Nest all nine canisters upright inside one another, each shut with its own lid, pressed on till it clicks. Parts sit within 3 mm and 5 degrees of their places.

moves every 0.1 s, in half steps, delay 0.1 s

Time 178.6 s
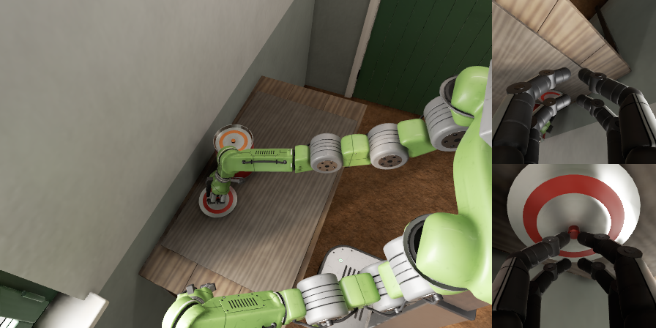C557 R447775396464593494518500402008t519489647i518512646m482512646r482488646e546702392 L450726296490593536404500473008t518512646i518488647m482489646r482511646e528694288

hold
hold
Rt500505500i500496500m500495500r500504500
R503498501
Rt500505500i500495500m500495500r500504500
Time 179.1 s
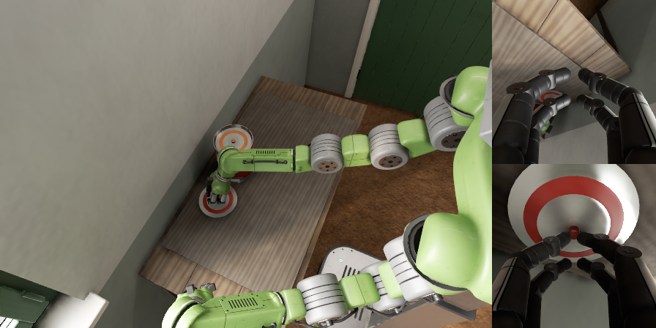C557 R447775396464593494518500402004t519491647i518511647m482510647r482490646e546702392 L450726296490593536404500473008t518512646i518488647m482489646r482511646e528694288

Rt500504500i500495500m500495500r500505500
R504500500i500494500
Rt500509495i500486493m500487493r500512494
Rt500518489i500473484m500475484r500525485
Rt500525483i500464474m500466475r500533476
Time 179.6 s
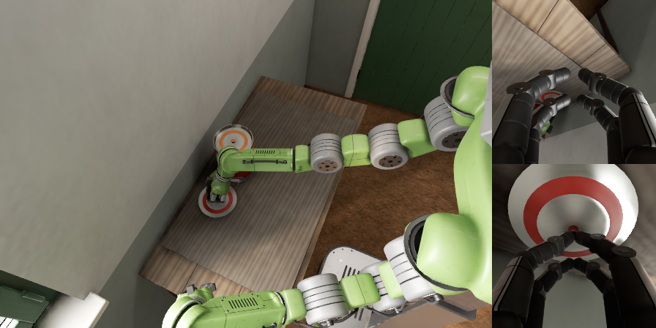C557 R447775396464593494518500402000t519493647i518509648m482505646r482494646e545702392 L450726296490593536404500473008t518512646i518488647m482489646r482511646e528694288

Rt500525484i500465475m500468477
Rr500532478
hold
hold
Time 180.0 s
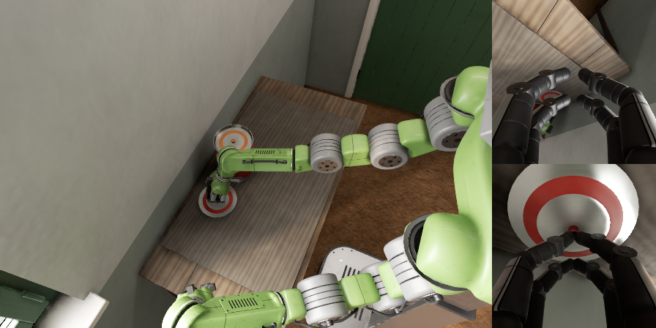C557 R447775396464593494518500402000t519493646i518509647m482504645r482495645e545702392 L450726296490593536404500473008t518512646i518488647m482489646r482511646e528694288

R504492500
R504476500
R503450501t499523487i500467479m500471481r500528482
R505424502t499516491i500476486m500479488r500520489e506492499
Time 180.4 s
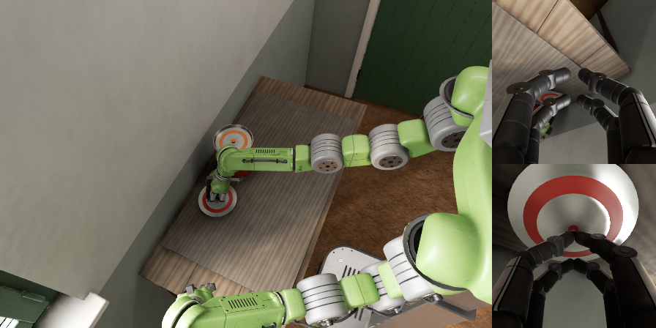C557 R447772396464593494518500402000t519493646i518509647m482504645r482495645e546702392 L450726296490593536404500473008t518512646i518488647m482489646r482511646e528694288

R505402502t499513494i500480490m500484492r500516492e501484502
R504392504t499516492i500477487m500480489r500519489e497476504
R505390506t500518490i500473484m500477486r500523486
R506388508t500521488i500470481m500474483r500526484
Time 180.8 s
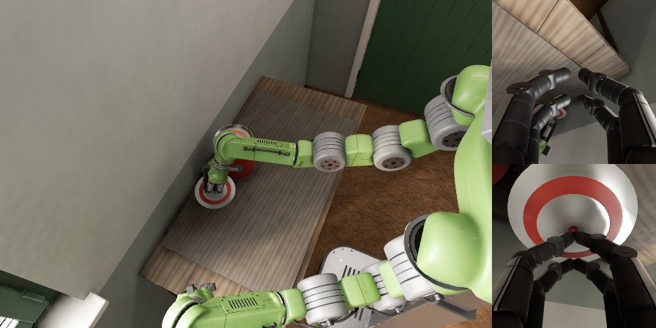C557 R447753396463593494518501402000t518493647i518509647m482505646r482494646e547700392 L450726296490593536404500473008t518512646i518488647m482489646r482511646e528694288

R505394511t500523486i500467478m500471480r500529481
R507406514t500525484i500464475m500468477r500532478
R510426515m500468478
R511448513
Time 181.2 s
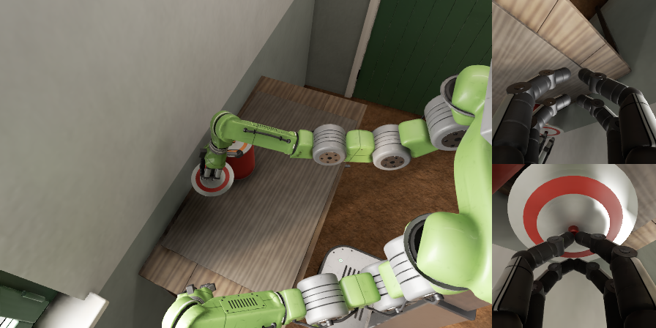C557 R448732398463593494518501402000t519493646i518509647m482504645r482495645e546692393 L450726296490593536404500473008t518512646i518488647m482489646r482511646e528694288

R508472507
R504486504
hold
R503498501
